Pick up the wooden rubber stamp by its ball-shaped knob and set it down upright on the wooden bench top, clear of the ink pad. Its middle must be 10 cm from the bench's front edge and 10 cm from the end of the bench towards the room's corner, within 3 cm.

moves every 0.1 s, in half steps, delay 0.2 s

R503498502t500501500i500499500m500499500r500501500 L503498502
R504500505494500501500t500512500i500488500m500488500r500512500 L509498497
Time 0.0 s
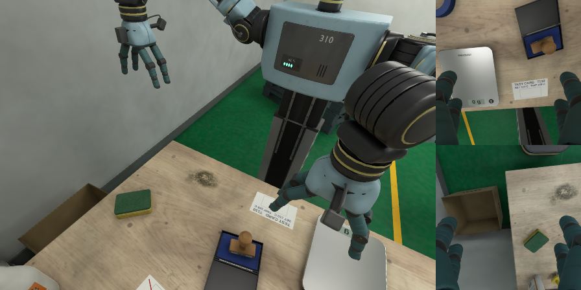C541 R452562393500600500581500442112t519434631i519566631m481566631r481434631e477498466 L545580297500600500419500558111t519566631i519434631m481434631r481566631e617538321

R508504510484500501500 L518498491
R513510519474500502500t500511500i500489500m500489500r500511500 L530498482
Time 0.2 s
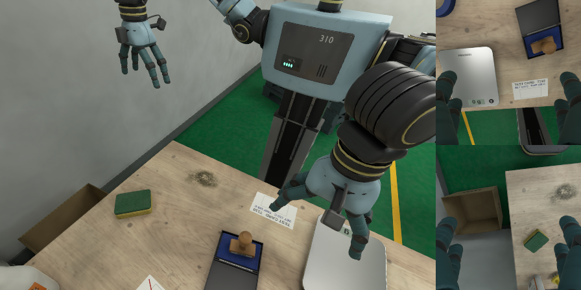C541 R452562393500600500581500442112t519434631i519566631m481566631r481434631e477498466 L545580297500600500419500558111t519566631i519434631m481434631r481566631e617538321

R518514527464500502500t500510499i500490499m500490499r500510499 L539498476
R524518529459500503500t500511500i500490500m500490500r500510500 L547498472
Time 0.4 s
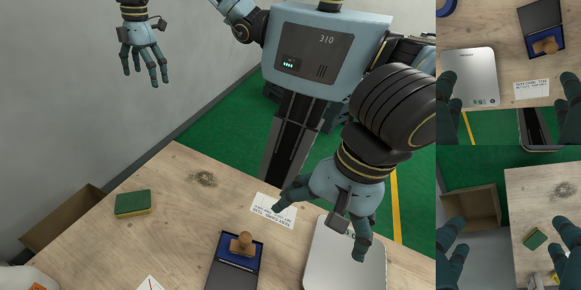C541 R452563393499600495581498442095t519445631i519556632m481556632r481444632e476499468 L546580296500600500419500558111t519566631i519434631m481434631r481566631e617538321

R529524528454500502500t500511500i500489500m500489500r500511500 L548500470
R537530521454500502500t500512500i500489500m500489500r500511500 L549500468
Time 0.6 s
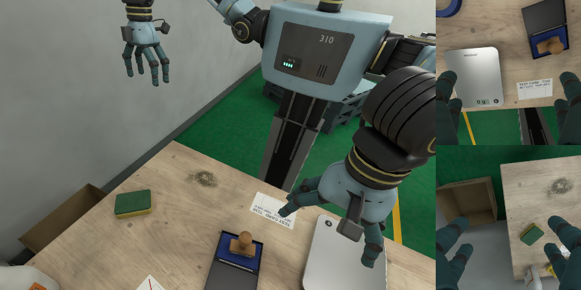C541 R453564396499599486581493442085t519450631i519551631m481551631r481449631e476501475 L549580294500600500419500558111t519566631i519434631m481434631r481566631e619538321

R545534509454500502500t500512500i500489500m500489500r500511500 L550500467
R553534493456498504500t500506500i500489500m500489500r500511500 L550500467
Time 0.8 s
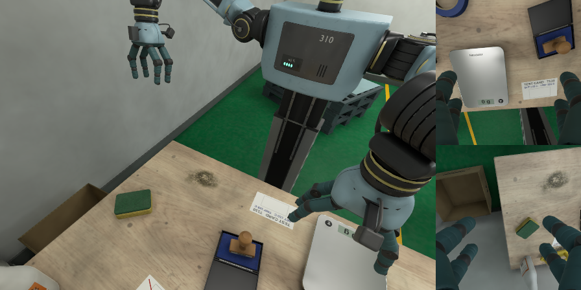C541 R455566398497596473581486443072t519457631i519545631m481545631r481455631e476508485 L553580291500600500419500558111t519566631i519434631m481434631r481566631e622538321

R561536479461498504500t500505500i500496500m500496500r500504500 L550500467
R566536461470498501500t500503500i500495500m500495500r500505500e500528514 L549500468
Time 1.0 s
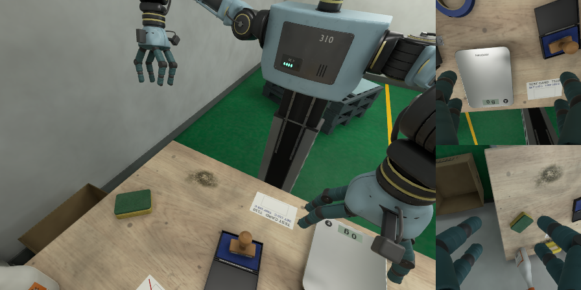C541 R458569398497592461581480445058t519464631i519539631m481539631r481461631e476517493 L556580289500600500419500558111t519566631i519434631m481434631r481566631e624538321

R571538440480498501500t500504499i500496499m500496499r500504499e463566476 L544500472
R559534434488500499500t500508499i500487498m500487498r500513498e432652450 L532500478
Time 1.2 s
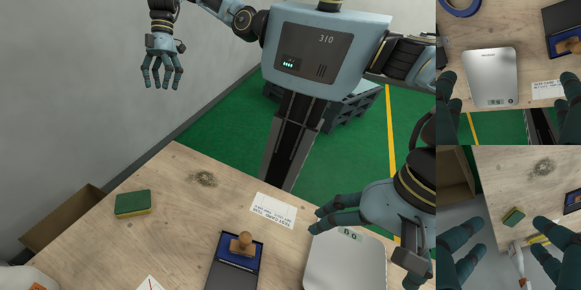C541 R462572396496587451582475448053t519466631i519535631m481535631r481465631e477520498 L560580286500600500419500558111t519566631i519434631m481434631r481566631e627538321

R549528434t500503499i500495499m500495499r500505499e432698423 L519500487
R538520439498502499500t500498500i500501500m500501500r500499500e448694407
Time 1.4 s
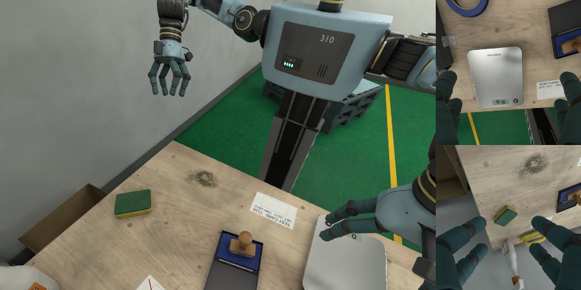C541 R468575391496585447582473450048t519468631i519533631m481533631r481467631e476523498 L564580284500600500419500558111t519566631i519434631m481434631r481566631e629538321

R538514439
R546518430504500501500t500497501
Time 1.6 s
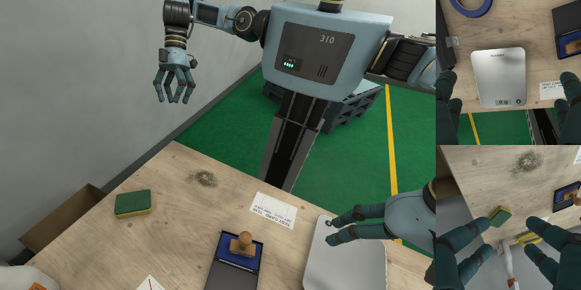C541 R471577386496584446582471450039t519472630i519527630m481527630r481473630e470538493 L565580282500600500419500558111t519566631i519434631m481434631r481566631e630538321

R558524409507500500500
R569530390510500500500 L504500501
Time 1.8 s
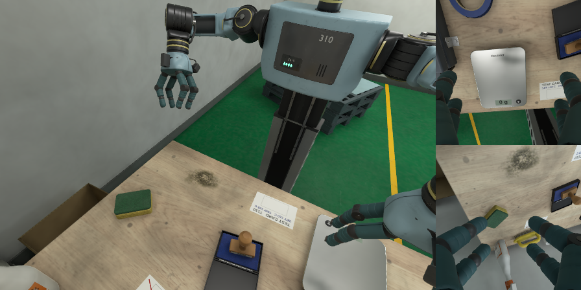C541 R474578381497584446581471450046t519468631i519531631m481531631r481469631e467551486 L565580283500600500419500558111t519566631i519434631m481434631r481566631e630538321

R577532378512498501500 L502500501
R581534374513498502500
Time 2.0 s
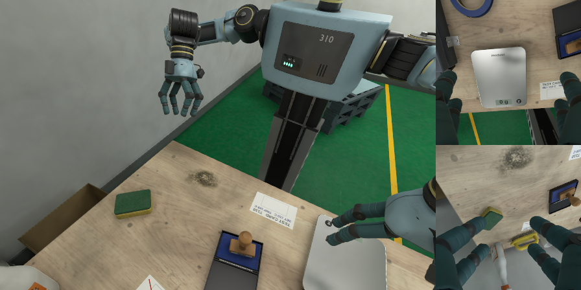C541 R478581374497585448581472449048t519468631i519532631m481532631r481468631e465560475 L565580283500600500419500558111t519566631i519434631m481434631r481566631e630538321

R583536375514498500500
R583538377514500500500
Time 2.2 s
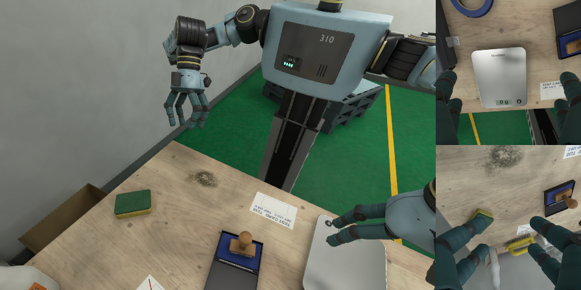C541 R484583364497587451581474448048t519468631i519532631m481532631r481468631e465567461 L565580282500600500419500558111t519566631i519434631m481434631r481566631e630538321

R585540379514500500500
R584542380514500500500
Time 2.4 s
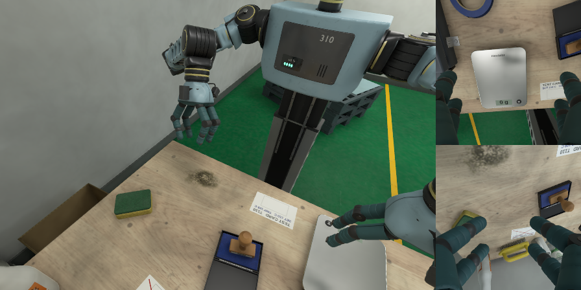C541 R490586354498589455582476447048t519468631i519532631m481532631r481468631e467570447 L565580282500600500419500558111t519566631i519434631m481434631r481566631e630538321

R585544381516500499500
R584546383516500499500
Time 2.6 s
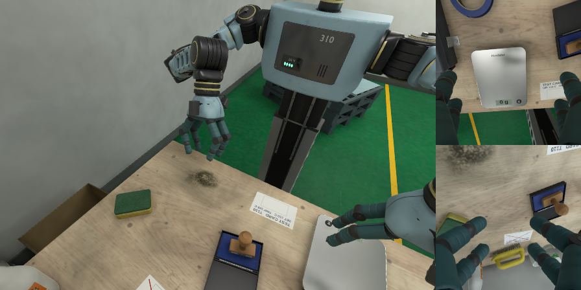C541 R497590344497591459581478446048t519468631i519532631m481532631r481468631e472571434 L565580282500600500419500558111t519566631i519434631m481434631r481566631e631538321

R583544387516500499500
R579544394513500499500
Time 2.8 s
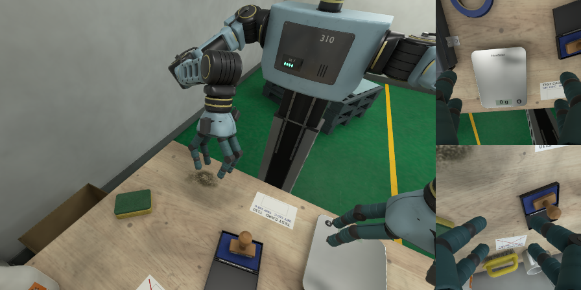C541 R503593334498593464581481445048t519468631i519532631m481532631r481468631e477571423 L565580282500600500419500558111t519566631i519434631m481434631r481566631e631538321

R573540402511500498500
R565536414510500500500
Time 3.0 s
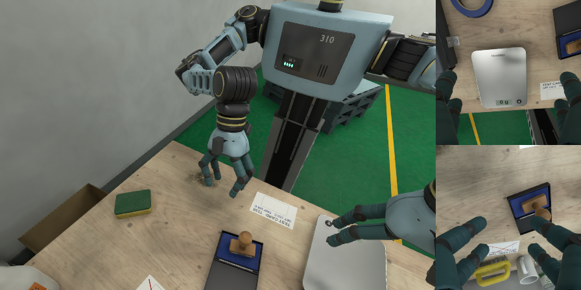C541 R510597325498595468581483444048t519468631i519532631m481532631r481468631e484569413 L565580282500600500419500558111t519566631i519434631m481434631r481566631e631538321

R554532430508500499500
R540524450507500497500
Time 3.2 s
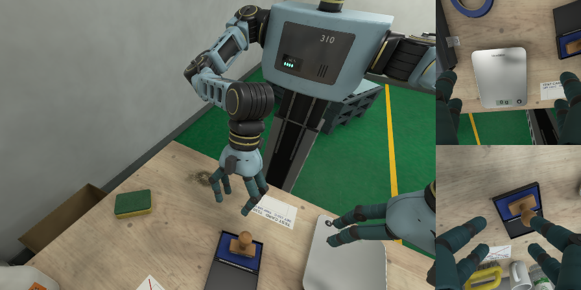C541 R516600317498596472581485444048t519468631i519532631m481532631r481468631e492566405 L565580282500600500419500558111t519566631i519434631m481434631r481566631e631538321

hold
R508508489501500498500
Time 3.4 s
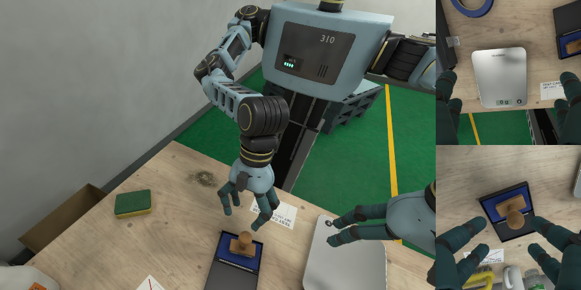C541 R520603311498597475581487443048t519468631i519532631m481532631r481468631e500563399 L566580282500600500419500558111t519566631i519434631m481434631r481566631e631538321

hold
hold
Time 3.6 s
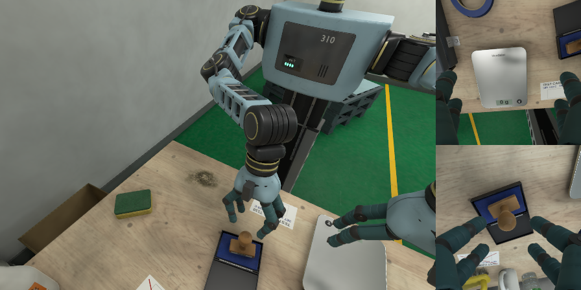C541 R522604309499597476581487443048t519468631i519532631m481532631r481468631e505561397 L566580282500600500419500558111t519566631i519434631m481434631r481566631e631538321

hold
R499498504
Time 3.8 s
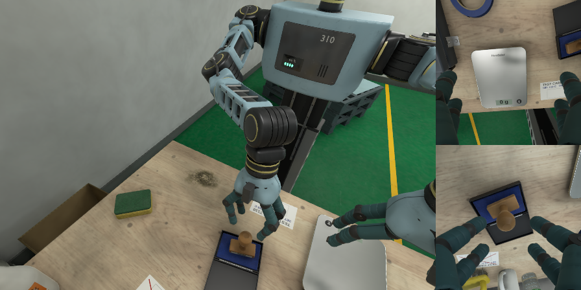C541 R522604308499597476581487443048t519468631i519532631m481532631r481468631e506560396 L565580282500600500419500558111t519566631i519434631m481434631r481566631e630538321

hold
hold
L500496507
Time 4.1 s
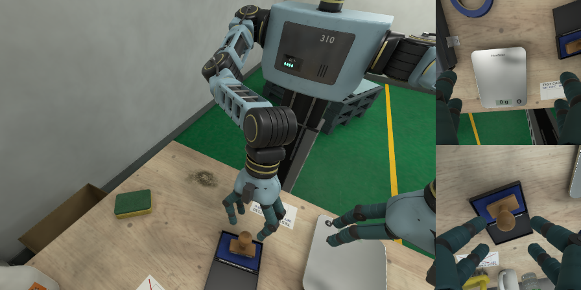C541 R522604308499597476581487443048t519468631i519532631m481532631r481468631e506560396 L565580282500600500419500558111t519566631i519434631m481434631r481566631e631538321

hold
hold
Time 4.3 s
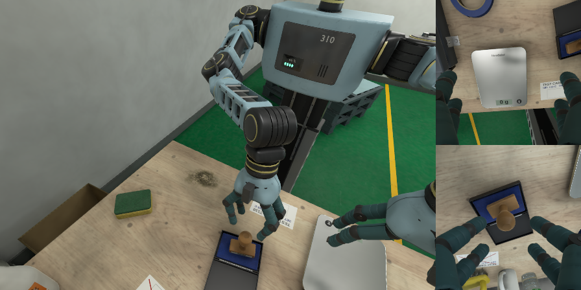C541 R522604308499597476581487443048t519468631i519532631m481532631r481468631e506561396 L565580282500600500419500558111t519566631i519434631m481434631r481566631e631538321

hold
hold
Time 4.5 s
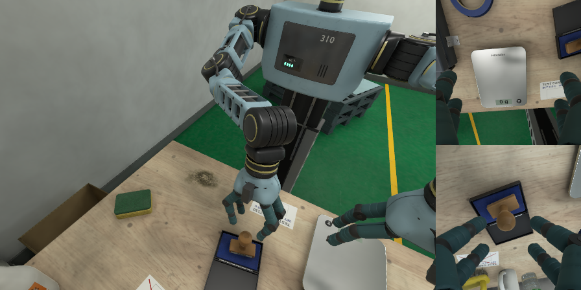C541 R522604308499597476581487443048t519468631i519532631m481532631r481468631e506561396 L565580283500600500419500558111t519566631i519434631m481434631r481566631e631538321

R496510502t500505500i500490500m500490500r500510500
R494524498
R492544494t500505500i500495500m500495500r500505500
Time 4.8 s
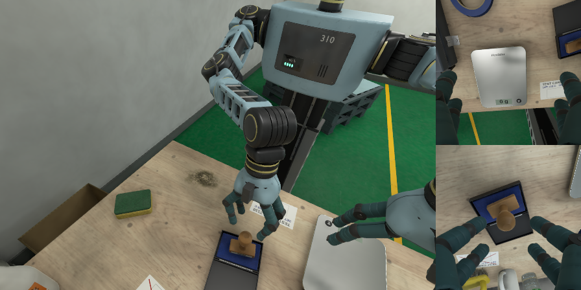C541 R522604308499597476581487443048t519468631i519532631m481532631r481468631e506561396 L566580283500600500419500558111t519566631i519434631m481434631r481566631e631538321

R491556491t500505500i500496500m500496500r500504500
R494558491t500506500
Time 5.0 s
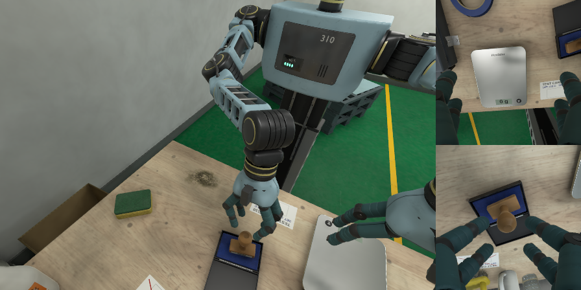C541 R522606308499597476581487443037t519472631i519525631m481525631r481475631e506561396 L565580283500600500419500558111t519566631i519434631m481434631r481566631e631538321

R497552491t500503499i500495499m500495499r500505499
R497544493t500505500i500496500m500496500r500504500
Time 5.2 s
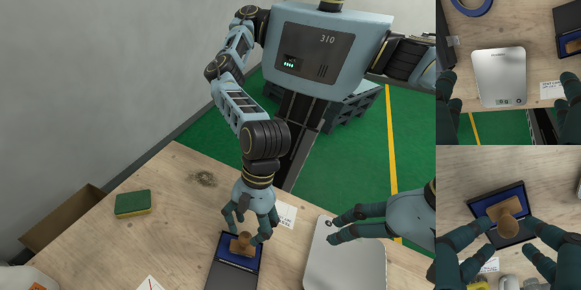C541 R521611307499597476581487443034t519474631i519524631m481524631r481476631e508562396 L565580283500600500419500558111t519566631i519434631m481434631r481566631e631538321

R498534496t500505500i500496500m500496500r500504500
R498522499i500496500m500496500r500504500
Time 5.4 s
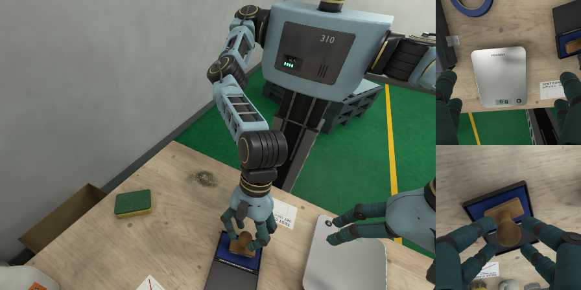C541 R521615306499597476581487443029t519477631i519522631m481522631r481478631e510562395 L565580283500600500419500558111t519566631i519434631m481434631r481566631e631538321

Rt500505500i500496500m500496500r500504500
Rt500505500i500496500m500496500r500504500
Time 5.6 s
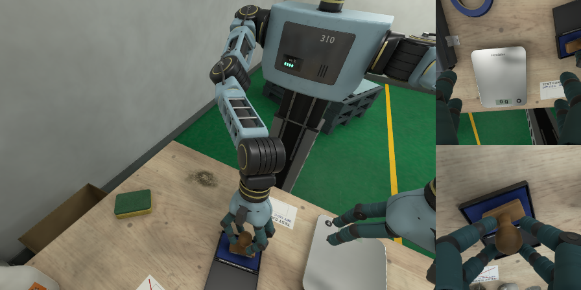C541 R521618305499597476581487443023t519480631i519520631m481520631r481480631e512562395 L566580283500600500419500558111t519566631i519434631m481434631r481566631e631538321

Rt500505500i500496501m500496501r500504501
Rt500505500i500496501m500496501r500504501
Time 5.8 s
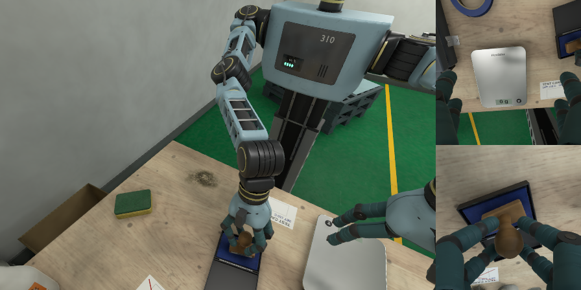C541 R521619305499597476581487443018t519483631i519517631m481517631r481483631e512562395 L566580283500600500419500558111t519566631i519434631m481434631r481566631e631538321

Rt500505500i500496500m500496500r500504500
Rt500505500i500495500m500495500r500505500
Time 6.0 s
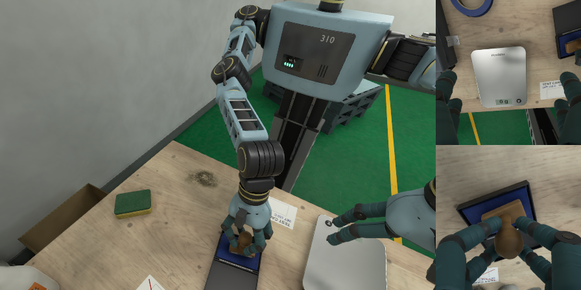C541 R521619305499597476581487443013t519486631i519515631m481515631r481485631e513562395 L565580283500600500419500558111t519566631i519434631m481434631r481566631e631538321

Rt500505500i500494500m500494500r500506500
Rt500505500
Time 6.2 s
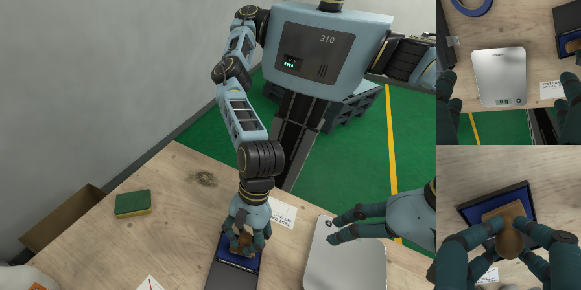C541 R521619305499597476581487443008t519489631i519513631m481513631r481487631e513562395 L565580283500600500419500558111t519566631i519434631m481434631r481566631e631538321

Rt500505500i500494500m500494500r500505500
Rt500502499i500498499m500498499r500502499
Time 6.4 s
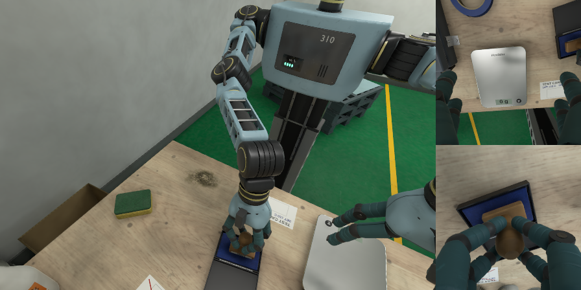C541 R521619305499597476581487443003t519491631i519510631m481511632r481490631e513562395 L565580283500600500419500558111t519566631i519434631m481434631r481566631e631538321

Rt500505498i500492497m500492497r500507497
R500498507t500508496i500488494m500487494r500512495
